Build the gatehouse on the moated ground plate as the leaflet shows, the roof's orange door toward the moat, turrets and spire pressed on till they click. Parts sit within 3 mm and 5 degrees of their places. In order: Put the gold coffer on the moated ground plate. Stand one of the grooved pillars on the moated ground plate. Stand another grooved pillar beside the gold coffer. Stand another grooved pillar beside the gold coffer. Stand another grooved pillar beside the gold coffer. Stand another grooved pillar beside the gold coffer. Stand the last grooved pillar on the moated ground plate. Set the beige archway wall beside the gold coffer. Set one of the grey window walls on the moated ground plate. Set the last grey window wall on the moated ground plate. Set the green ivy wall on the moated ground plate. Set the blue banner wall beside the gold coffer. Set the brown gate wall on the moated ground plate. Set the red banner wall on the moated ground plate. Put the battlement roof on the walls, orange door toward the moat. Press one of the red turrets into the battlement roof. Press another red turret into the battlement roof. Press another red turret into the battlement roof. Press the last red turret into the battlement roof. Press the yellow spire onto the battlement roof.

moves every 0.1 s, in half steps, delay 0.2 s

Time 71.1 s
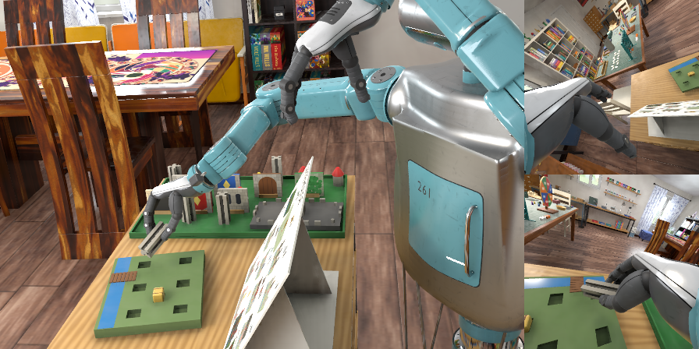C523 R431659551468591473416486552021t515529624i521564625m504565625e500613617 L517565457500600500590500545096t515512623i521394624m504394625e572557417

R492494493537490492500
R493492491536490490500
R493494491536490490500
R491496490536488490500
R491496490536488490500
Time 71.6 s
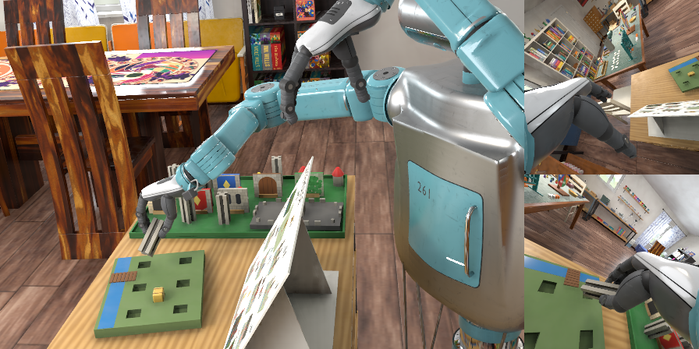C523 R430657550478597502410478537021t515529624i521564625m504565625e493611607 L517565457500600500590500545096t515512623i521394624m504394625e572557417

R491498490535490491500
R491498490535490491500
R493500491538488490500
R491500490538488490500
R491500490535490491500e487490453
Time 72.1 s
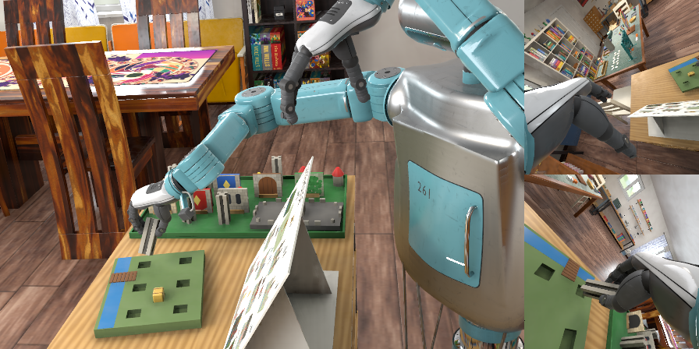C523 R427656549485593533405477520021t515529624i521564625m504565625e488610595 L517565457500600500590500545096t515512623i521394624m504394625e572557417

R491502490535490491500e489492454
R491502490536488490500e491494454
R491506490536488490500
R489506490535490491500
R486512491528492493500
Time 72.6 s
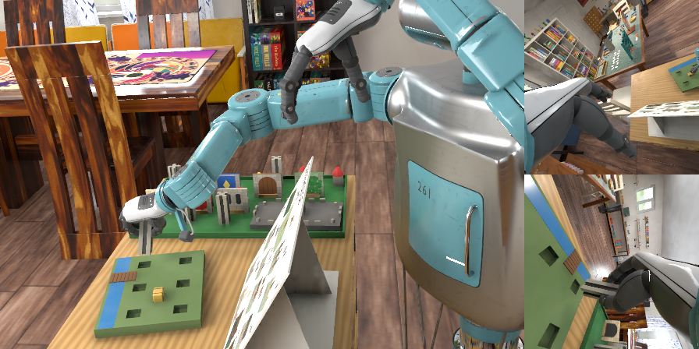C523 R425656548488578561402482502021t515529624i521564625m504565625e485608583 L517565457500600500590500545096t515512623i521394624m504394625e572557417

R484518490522492493500
R491524495512494496500
R497526497504498499500
R500520500
R500512500
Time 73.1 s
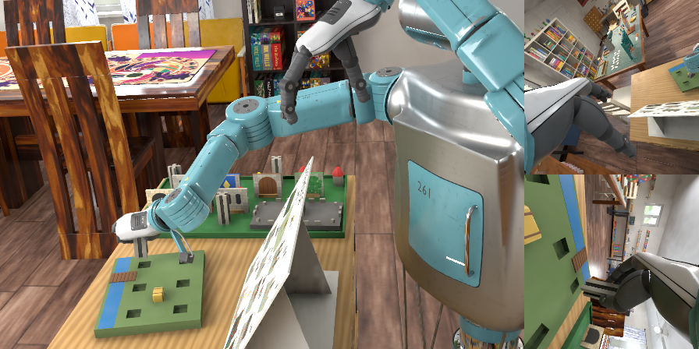C523 R422659546487563577401490492021t515529624i521564625m504565625e485610573 L517565456500600500590500545096t515512623i521394624m504394625e572557417

hold
R500502500
R500502500
hold
hold
